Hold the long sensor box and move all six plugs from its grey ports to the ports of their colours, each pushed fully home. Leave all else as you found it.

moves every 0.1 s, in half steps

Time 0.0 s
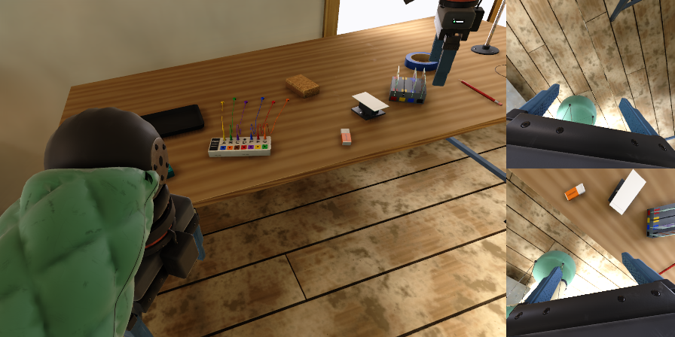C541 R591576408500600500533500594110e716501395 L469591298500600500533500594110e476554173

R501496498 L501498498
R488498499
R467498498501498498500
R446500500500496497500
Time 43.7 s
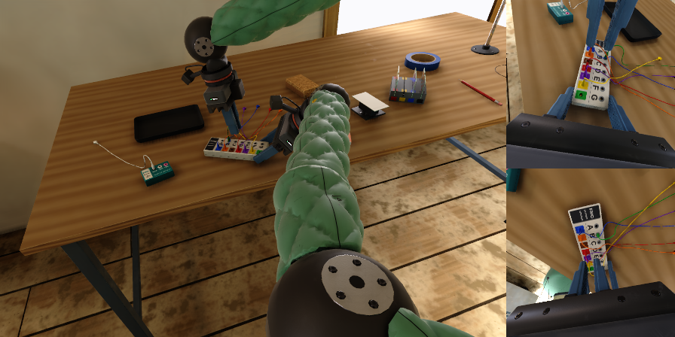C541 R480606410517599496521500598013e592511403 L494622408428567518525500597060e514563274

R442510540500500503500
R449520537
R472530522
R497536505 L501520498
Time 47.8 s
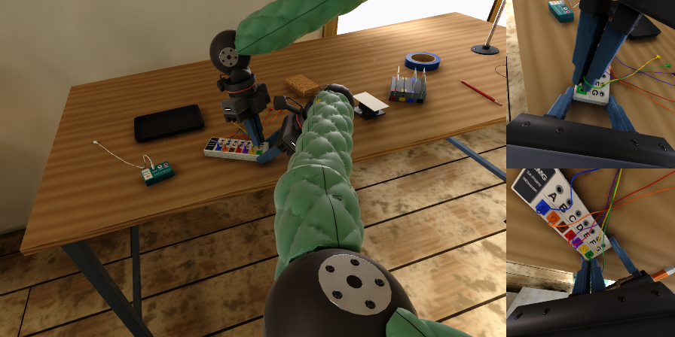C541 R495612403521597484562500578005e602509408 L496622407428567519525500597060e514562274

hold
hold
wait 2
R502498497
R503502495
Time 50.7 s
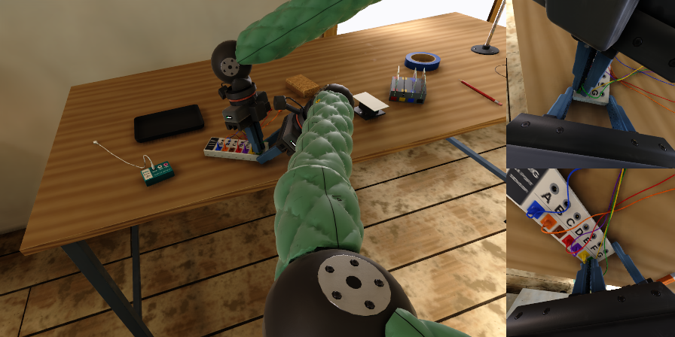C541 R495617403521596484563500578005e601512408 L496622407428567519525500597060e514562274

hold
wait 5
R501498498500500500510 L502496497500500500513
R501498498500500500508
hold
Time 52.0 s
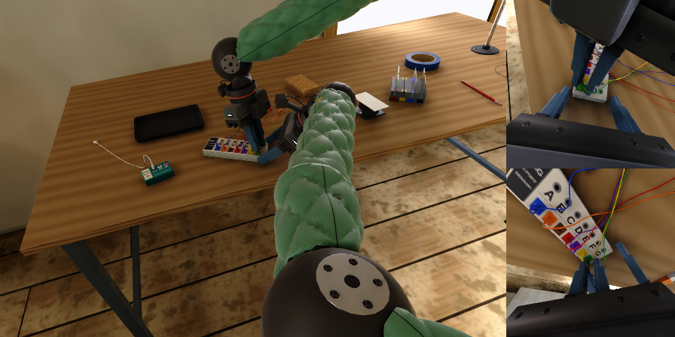C541 R495615403520597485560500580013e602511408 L498620407428567519525500597073e513561274

R495436504504472505500 L535454488
R489422509504464508540 L541442487
R480420515504462508540 L544438487e510474510
R473432520504466505540 L538442488
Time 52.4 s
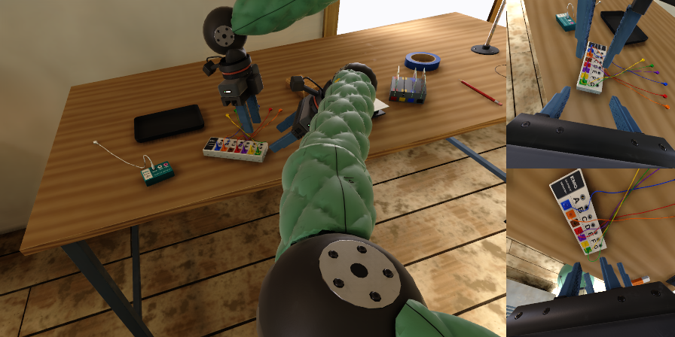C541 R491600406518598492538501593045e604506407 L506609404428567519525500597073e513555273

R470450521502472504540 L531452490
R474468519503478502527 L522464493
R482482514502486501500 L516478494
R490488507502494501500 L511484495
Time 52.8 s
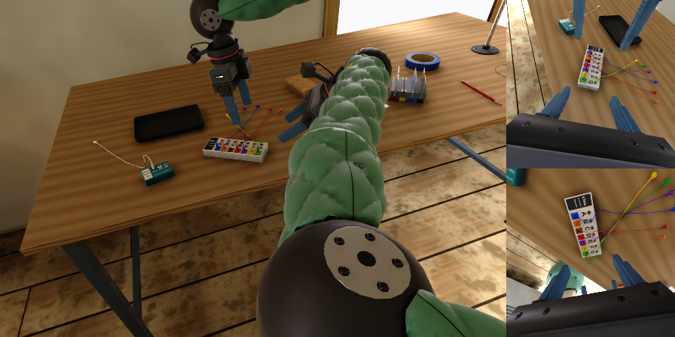C541 R486594410517598495524500597080e601505405 L510603404428567519525500597073e513551273

hold
hold
hold
hold
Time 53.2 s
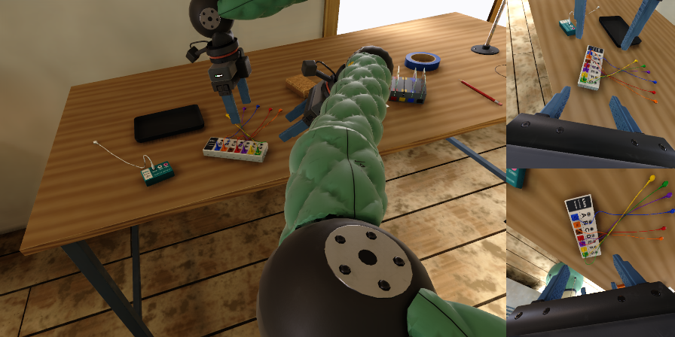C541 R486594410517599496524500597080e600505405 L510602403428567519525500597073e513551273

hold
hold
hold
hold
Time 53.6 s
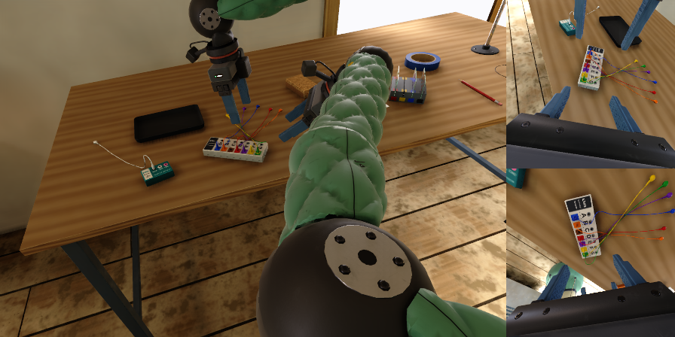C541 R486594410517599496524500597080e600505405 L510602403428567519525500597073e513551273

hold
hold
hold
hold
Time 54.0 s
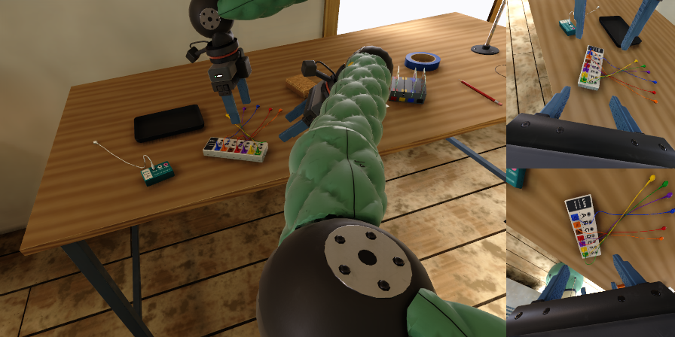C541 R486594410517599496524500597080e600505405 L510602403428567519525500597073e513551273

done
